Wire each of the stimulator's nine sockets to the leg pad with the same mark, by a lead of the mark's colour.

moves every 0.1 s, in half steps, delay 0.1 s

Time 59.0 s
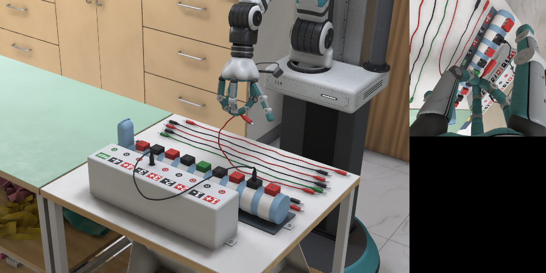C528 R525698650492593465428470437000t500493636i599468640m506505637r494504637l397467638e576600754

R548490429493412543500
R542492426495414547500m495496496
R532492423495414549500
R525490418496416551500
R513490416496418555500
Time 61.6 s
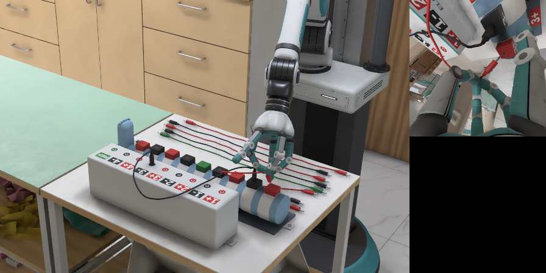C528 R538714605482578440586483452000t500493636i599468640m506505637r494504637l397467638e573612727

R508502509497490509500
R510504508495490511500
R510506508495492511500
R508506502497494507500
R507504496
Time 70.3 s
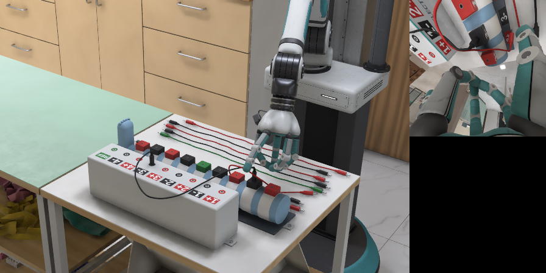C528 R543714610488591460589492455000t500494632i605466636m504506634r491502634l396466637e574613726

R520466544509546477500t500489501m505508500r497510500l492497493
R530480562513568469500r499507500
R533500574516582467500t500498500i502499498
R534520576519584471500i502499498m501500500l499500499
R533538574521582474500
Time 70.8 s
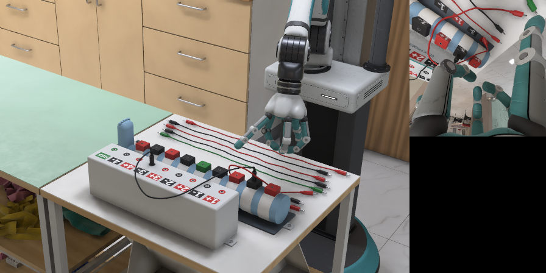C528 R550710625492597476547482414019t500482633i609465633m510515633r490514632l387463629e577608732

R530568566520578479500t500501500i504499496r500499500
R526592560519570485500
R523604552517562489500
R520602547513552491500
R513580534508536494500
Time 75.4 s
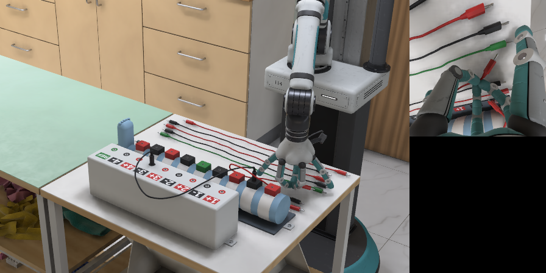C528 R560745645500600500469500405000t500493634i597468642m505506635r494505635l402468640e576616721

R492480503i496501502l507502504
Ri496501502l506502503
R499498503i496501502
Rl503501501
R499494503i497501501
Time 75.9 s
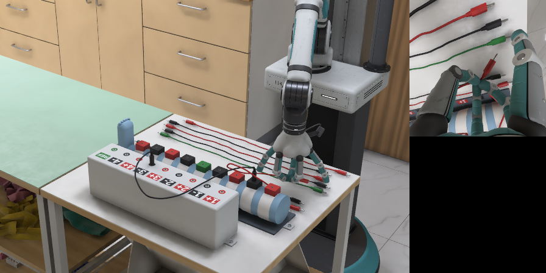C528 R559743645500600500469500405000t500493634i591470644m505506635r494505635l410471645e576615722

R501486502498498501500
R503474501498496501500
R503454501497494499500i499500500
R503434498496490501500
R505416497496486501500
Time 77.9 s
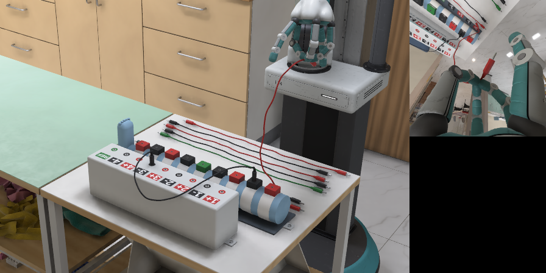C528 R562647634492592462568477430000t500493634i589471645m505506635r494505635l411471645e585598758

R500426550495474513500
R500442568496476512500
R500460582499480510500
R500476587502486506500
R499486578503490505500
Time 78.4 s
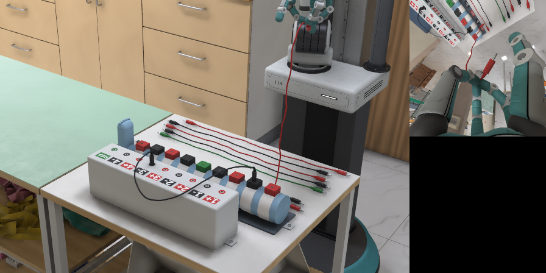C528 R563633652491590458583483447000t500493634i589471645m505506635r494505635l411471645e588597777

R499492563502492503500
R499496544501494502500
R499496527503496501500
R499498513
hold
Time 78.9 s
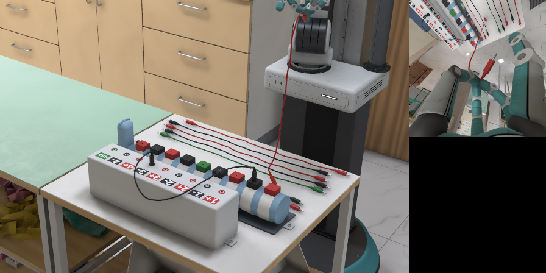C528 R563632663491591459586486451000t500493634i589471645m505506635r494505635l411471645e590597786

hold
hold
hold
hold
R497498502
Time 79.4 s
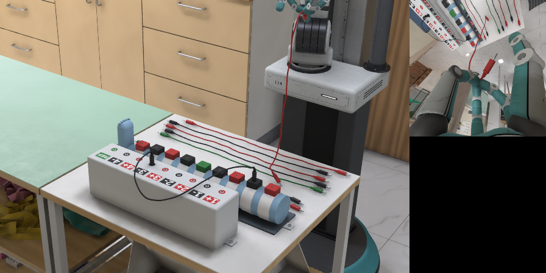C528 R563632662491591459586486451000t500493634i589471645m505506635r494505635l411471645e590597785

hold
hold
hold
hold
R490508507501500502500t500507494r506495495
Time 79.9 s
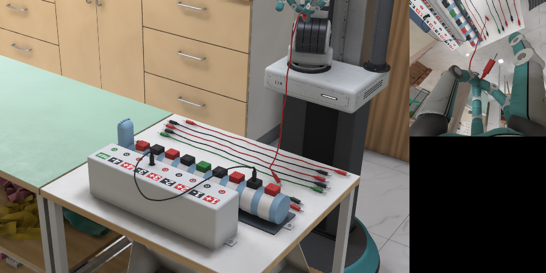C528 R563632662491591459586486451000t500493634i589471645m505506635r494505635l411471645e590597785

R480518513503500501500m495495495
R464530522507500500500t500506495i501500500r505496496
R449542532511502502500i502500499m496495496l499499500
R435558539514502503500i504499499l497499499
R425570543516502502500i504499498m496496496r505497496l496499498
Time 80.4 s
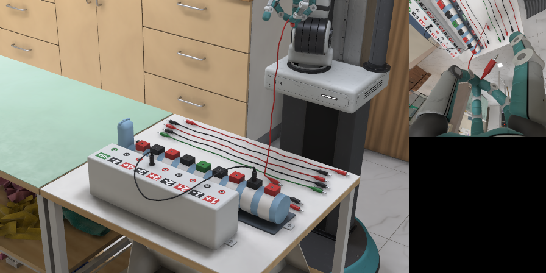C528 R552642669490594466586491449000t500493634i590471644m505506635r494505635l409470644e591597786

R421580544517500500500t500505496i505498498l496499498
R423584543516500502500i504499498l496499497
R428588539513500501500i504499498r505497497l496499498
R432592539513498501500i503499498l496499498
R436596534510496501500
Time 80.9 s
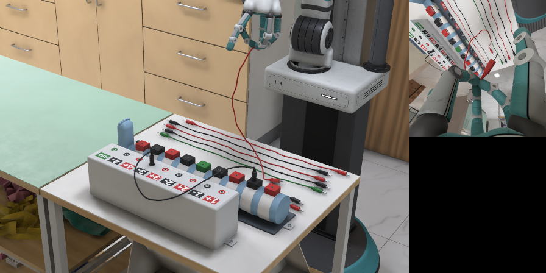C528 R532667680490597479586498449000t500493634i596469642m505506635r494505635l403469641e591597780

R442596525507496500500l498499499
R456592506504496502500i501499499
R472586483501496504500i501500499
R490576456496494505500
R506566433492492506500
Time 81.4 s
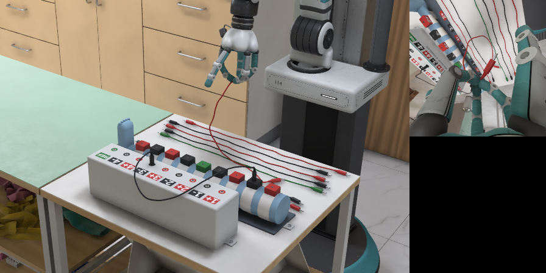C528 R521692678490598481589500454000t500493635i598468640m505506635r494505635l401468640e583597769

R521550413487492506500i501500500
R531536399483494507500l499500499
R537520393480494506500
R540508391478494507500
R540502388477492506500
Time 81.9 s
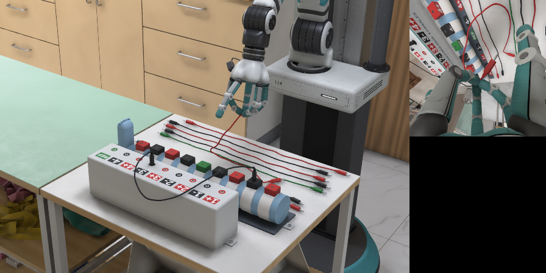C528 R529701650485593467591500459000t500493635i599468640m505506635r494505635l401468639e578599755

R539502387477492501500
R535508387475492495500
R532514387474492491500
R526522391474490486500
R519528400474490483500
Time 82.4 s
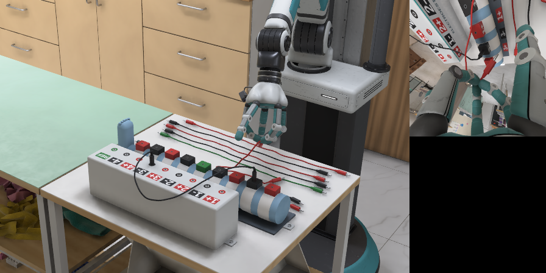C528 R538706619493585447594487468000t500493635i599468640m505506635r494505635l400468639e574606737

R514530421480492485500
R513528441485494488500
R509520463488496493500
R505514482
R502510496496498498500
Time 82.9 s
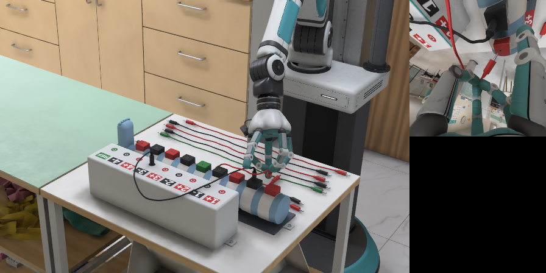C528 R541714604503578438594476474000t500493635i599468640m505506635r494505635l400468639e570613726

R500506500
R498502501
hold
hold
R501498504
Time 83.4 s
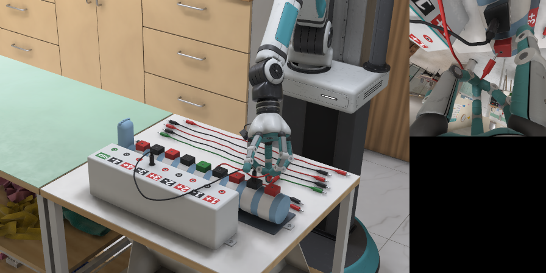C528 R541715603504578437594475475000t500493635i599468640m505506635r494505635l400468639e569614725

hold
hold
hold
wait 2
R501496502
hold
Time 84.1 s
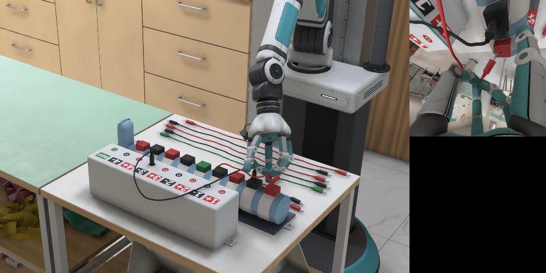C528 R541715603504578437594475475000t500493635i599468640m505506635r494505635l400468639e569614726

hold
hold
R503504501503502501500
R505508497506502498500
R507510496506502498500
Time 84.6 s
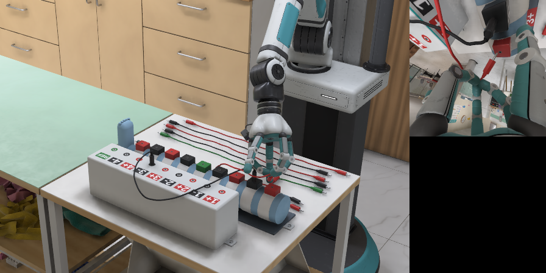C528 R542716603504579439593476474000t500493635i599468640m505506635r494505635l400468639e569615724

R507510496507502500500
R507510496
R506508494502500499500
R506506494
R505506497
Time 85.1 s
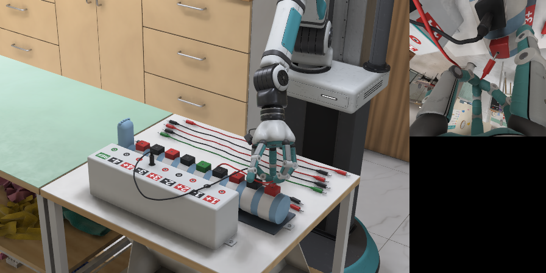C528 R544719601504581442593476472000t500493635i599468640m505506635r494505635l400468639e570617721

R503506498
R502504499
R501502504
R498500508
R498496511
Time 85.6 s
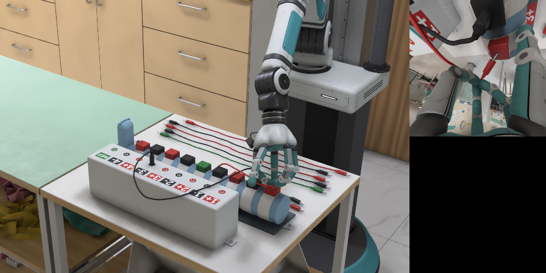C528 R544721600503581442593476472000t500493635i599468640m505506635r494505635l400468639e570617721

R499492513
R500488517507500500500
R499488520513500501500
R497488521516500502500
R497490524517500500500
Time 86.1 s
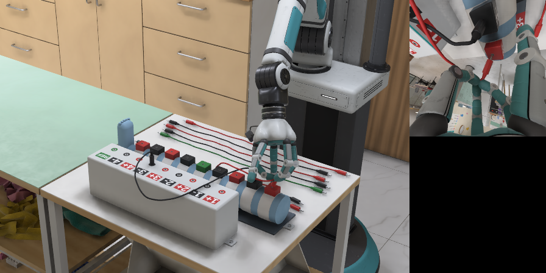C528 R544718605503585448593479470000t500493635i599468640m505506635r494505635l400468639e570616723

R495492525517500500500
R496496522516500502500
R497498514510500501500
R500498507
hold
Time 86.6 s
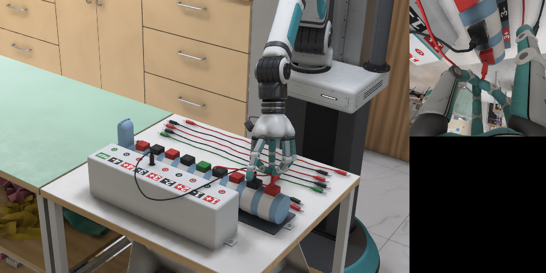C528 R543718609503591458593482468000t500493635i599468640m505506635r494505635l400468639e570616723

hold
R502508503t500506495i501499499m496495496r505496496
R504520507t500508493i499500501m494494494r506495494l502500501
R503526508t500509492i496501502m494493493r507493493l505501503
R501524504i495502503l506502504
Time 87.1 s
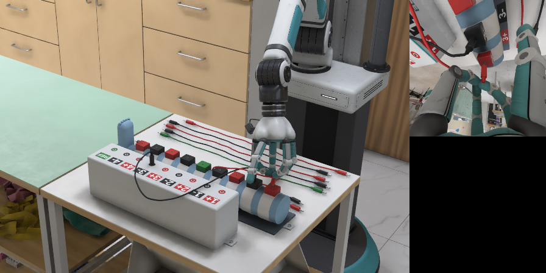C528 R544721610503591458593482468000t500493634i599468640m505506635r494505635l402468640e570616722

R499526503l506502503
R499532503i495501502l506502503
R501534504i495501502
R499536506i495501502l503501502
R500532507m494492494r507493494
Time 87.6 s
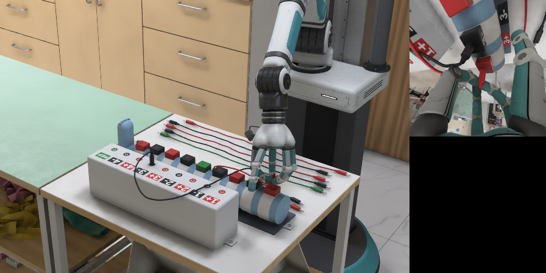C528 R544725609502590457593483468000t500493633i591470644m505506634r494505633l409470644e569618720

R503526508i498501501
hold
hold
hold
R503510508t500514489i503499499m491488489r510489490l497499498
R503498508t500517486i504499498m489485486r512486487l496499498
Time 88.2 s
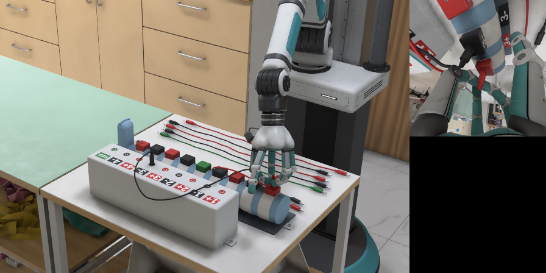C528 R544726609502590457593483468000t500493633i590471645m505506634r494505633l410471645e569618720

R502488506t500511490i509497496m493491490r508491491l491497495
R502480506500500500500t500498496i515495491m500501495r501502496l487496492
R502478506t500489500i518494488m506509499r496509499l487496492
R501478504t500487500i514496489m506510499r495510499l488496491
R498478504t500488502m506510501r494510502l489496491
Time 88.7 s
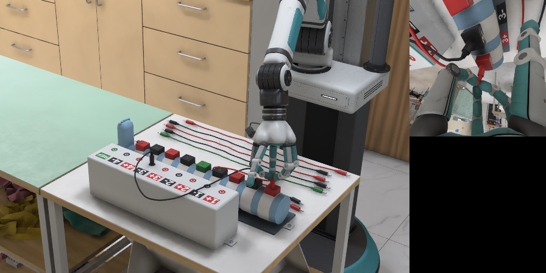C528 R544721610502591458593483468012t500485632i608465633m509511632r492511631l394466636e570616722

R498484504t500495501m503504501
R499486503t500500501i503499497r499501501
R501480502t500502500m500499500
R501468502
R499462506t500502500m499499500r501499500
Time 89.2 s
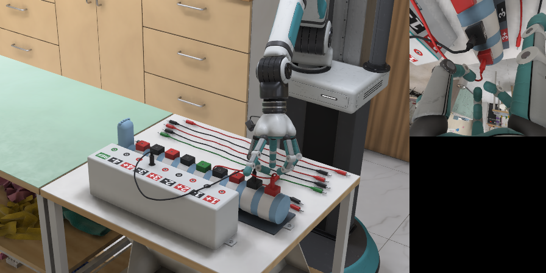C528 R544716610502591458593483468022t500481633i611464631m512515633r489515633l387463629e571615724

R499468520506506498500t500502499m499499499r501499499
R501480540514516495500t500505497i500499500m497497498r503496498l502501502
R503488575524532493500t500501500i503499497m499499500r501499500l500501500
R504490606533546492500t500499501i503499497
R505494625538552496500i502500498l499500499
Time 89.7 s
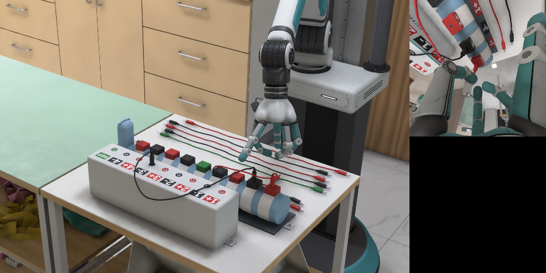C528 R545711625499596473583486446016t500484632i612464630m510513632r490513632l388464630e573609731

R503506626540554499500
R502536607534548501500
R502570581526536502500
R501600555518524502500
R502610535511514502500
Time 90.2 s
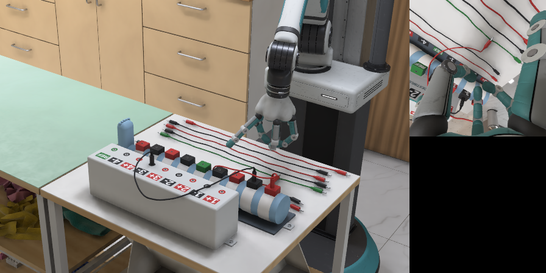C528 R545725651494600502556505417018t500483633i613464629m510513632r490514633l387464629e574608733

R502590521506508501500
R501558512503504501500
R500528507
R501512504
hold
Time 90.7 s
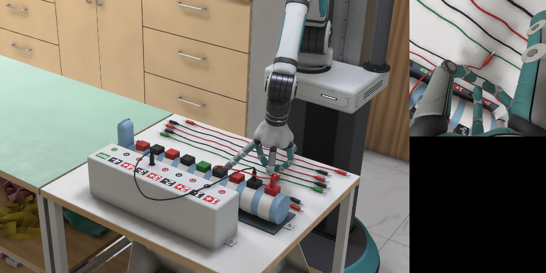C528 R545740654493600505552508415018t500483633i613464629m510513632r490514633l387464629e573613726

R498500501
hold
R499498503
hold
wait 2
R503516501
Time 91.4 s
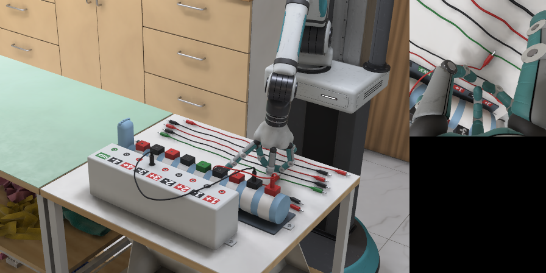C528 R545740654493600505552508415018t500483633i613464629m510513632r490514633l387464629e573613726

R504532499
R504540499
R503538501
R501534502
R499528503
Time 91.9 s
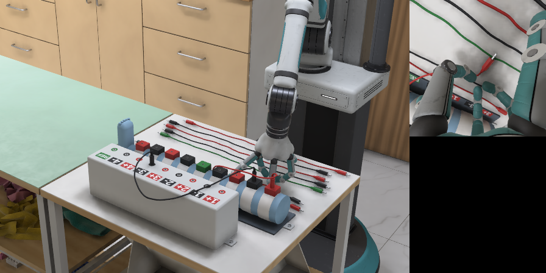C528 R546751653493600505552508415018t500483633i613464629m510513632r490514633l387464629e571617721

R499520503
R499512503
R499506503
hold
hold
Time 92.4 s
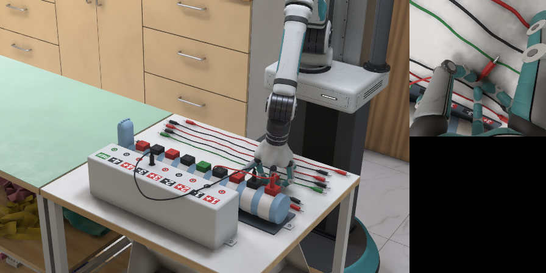C528 R546754653493600505552508415018t500483633i613464629m510513632r490514632l387464629e571619719

Rt500502500m499499500r501499500
Rt500505500m497496500r503496500
Rt500505500
Rt500505500m497496500r503496500
Rt500505500m497496500r503496500
Rt500505500m497496500r503496500
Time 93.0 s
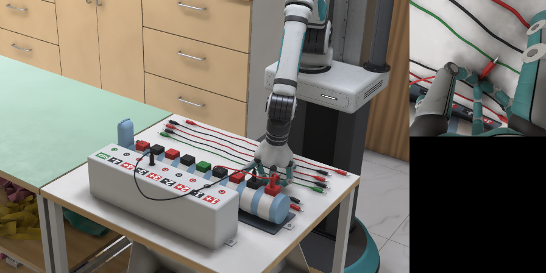C528 R546754653493600505552508415008t500488633i613464629m507510633r493510632l387464629e571619719

R499500503t500505500m497496500r503496500
Rt500505500m496495501r503496500
Rt500505499m495495501r504495501
R499494503t500506499m495495500r505495501
R499488503t500501498m497498498r506494499
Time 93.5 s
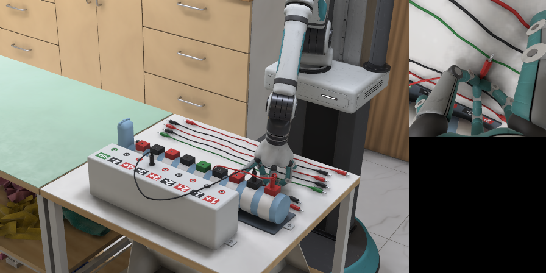C528 R546753653493600505552508415000t500493635i613464629m506505636r493506635l387464629e571618719

R496476501r507494497
R495462496t500505495i499500501m495496496r505496495l501500501
R491454490t500508494i496501504m494495496r506496494l504501504
R488454486t500510493i494502505m492493495r507495493l506502505
R492468491i494502505l506502505
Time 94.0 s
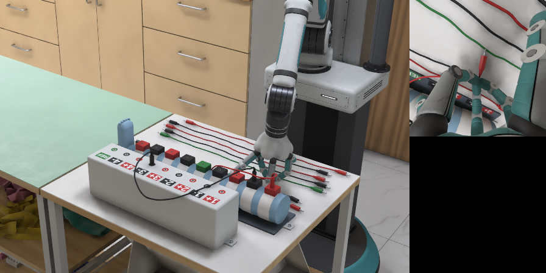C528 R545745652493600505552508415000t500493635i611464631m506504636r494504636l390464632e571616723

R496488498500498500500i494502505l506503505
Ri494502505m493494494l506503505
Ri494502505l506503504
R499498503t500508493i494502504m493495495r506495494l506502504
Rt500506495i495501503m494496496r505496495
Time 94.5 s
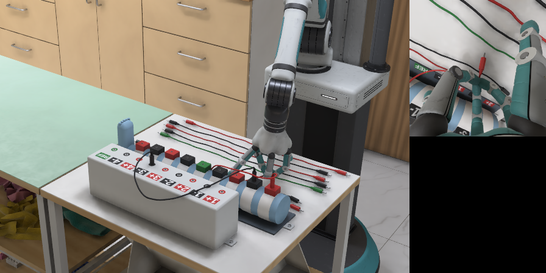C528 R544743651493600505553508415000t500493635i602467638m506504636r494504636l400468640e571615723

R499486503i499500501m495497496r505497496l504501502
R499468503i499500501l501501501
R499438503i500500499
R499402503i503499497l498499499
R496378505i503499497
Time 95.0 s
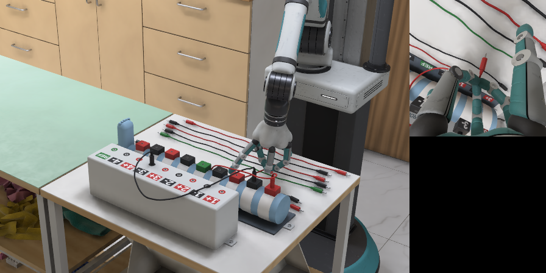C528 R544733651493600505553508416000t500493635i598468641m506504636r494504636l403469641e573611729

R490372509500502500500i499500500l498499498
R470380520497504502500t500507495i496501503m494496496r505496495l499500499
R446394534492504503500t500507494i495502503m494495495l501501500
R424406544491504504500t500508494i494502503r506495494l505502503
R409416547489506505500t500508493i494502503m493494494l506502503
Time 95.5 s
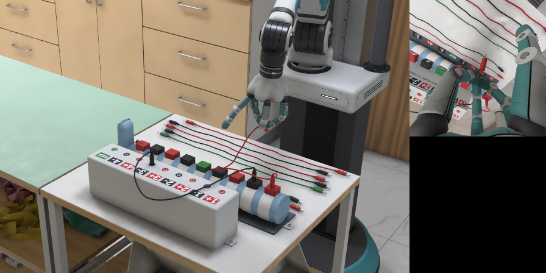C528 R535701656492600501551505414000t500494635i597468641m506504636r494504636l402469641e575602746

R397426540487508506500i494502503m494495495l507502504
R387436526486508507500m493494494
R380444508486508507500t500506495m494495496r505496496
R376452492484508508500t500507494i500500501m494495495r506495495l501500500
R383464473483508507500i502499500r505496495l498499499
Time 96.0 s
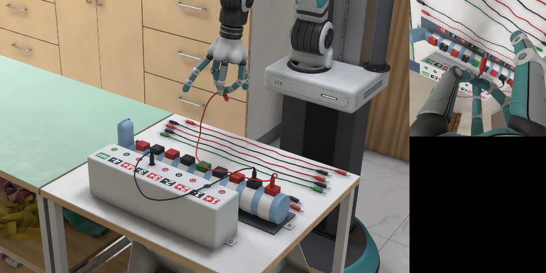C528 R505683662486598489544496410000t500494635i591471644m506504636r494504636l410471645e570602750

R393482452483508507500r506495495
R409506429483508507500i499500500r506495494l499500500
R429530408483508507500t500508493i500500499m493494494l502501501
R445546397483508507500t500509492i499500500r507494493
R460554390483508507500i498501501
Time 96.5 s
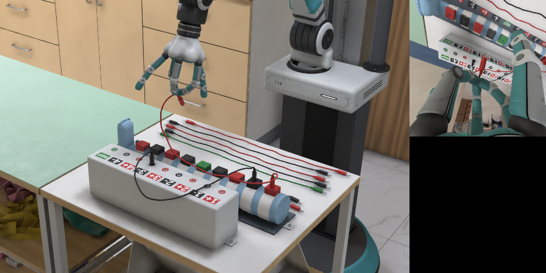C528 R479684643480595475538485409000t500494635i591470644m506504636r494504636l409471644e555613735

R469562400484508506500
R478572421486506505500l501500500
R487570448489502502500
R497558478
R502538496
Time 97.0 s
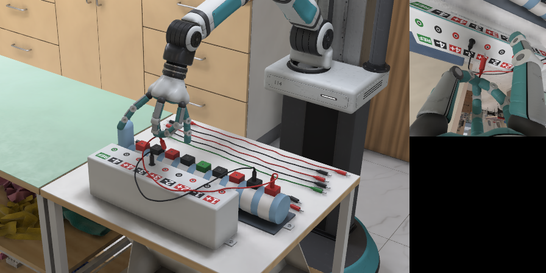C528 R472702621475591467534476409000t500494635i589471645m506504636r494504636l411471645e548626722

R503518501t500508493r506495494
R501508502t500506495i501500499m494496496r505496496l499500500
R501504502i504499498m495496496r505497496l495499498
Ri506498497l493498497
Ri507498496l493498496
